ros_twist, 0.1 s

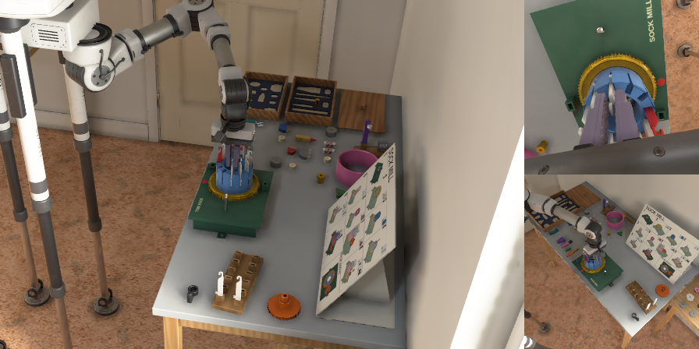R 651 -53 168, 0 1 -100, -100 -1 0, 10. Base. Camera 937 -1577 1272, -10 80 -59, 98 17 5

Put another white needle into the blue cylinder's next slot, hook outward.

twist: {linear: {x: -0.001, y: -0.001, z: 0.009}, angular: {x: 0.00, y: 0.00, z: 0.00}}
gripper: {position: 0.019}
cmd_vel: {linear: {x: 0.000, y: 0.000}, angular: {z: 0.00}}
